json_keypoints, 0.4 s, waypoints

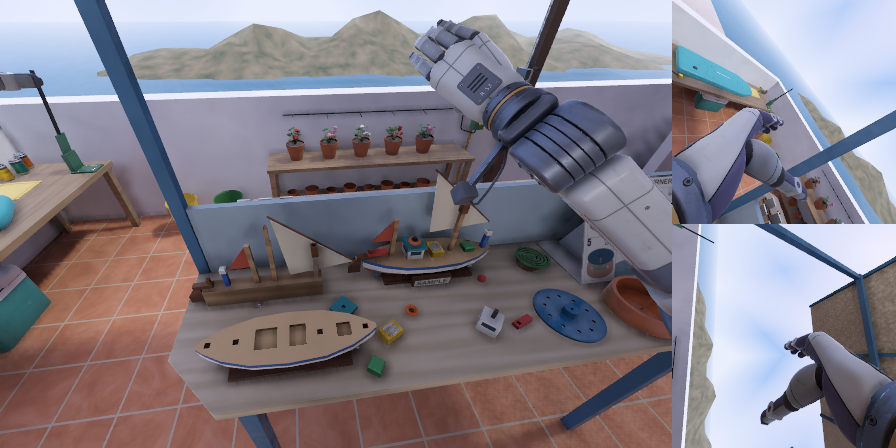R 589 -247 560, 95 -29 -10, 29 77 57, 96, tips 15 -12 123, 21 106 124, 4 106 125, -13 107 122, -28 104 102. L 554 359 577, 96 -28 -7, -28 -96 3, 96, tips 15 12 123, 21 -106 124, 4 -106 125, -13 -107 122, -28 -104 102. Base. Camera 136 -11 642, 78 -11 -61, -13 -99 0
{"right": {"points": [474.5, -212.3, 571.7, 572.0, -291.2, 526.6, 605.7, -202.2, 593.0], "thumb": [15.0, -12.0, 123.1], "index": [21.1, 105.7, 124.2], "middle": [4.0, 106.3, 125.3], "ring": [-12.5, 106.7, 121.6], "little": [-28.1, 104.4, 102.2]}, "left": {"points": [439.1, 393.2, 585.1, 537.5, 303.6, 578.9, 570.2, 414.8, 575.2], "thumb": [15.0, 12.0, 123.1], "index": [21.1, -105.7, 124.2], "middle": [4.0, -106.2, 125.3], "ring": [-12.6, -106.9, 121.5], "little": [-28.2, -104.4, 102.2]}, "base": [0.0, 0.0, 0.000]}

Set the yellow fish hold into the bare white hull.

{"right": {"points": [492.5, -217.5, 544.7, 540.7, -280.9, 437.8, 614.6, -209.8, 491.8], "thumb": [14.9, -12.0, 123.1]}, "left": {"points": [439.3, 393.0, 584.6, 537.7, 303.4, 578.4, 570.5, 414.6, 574.7]}}
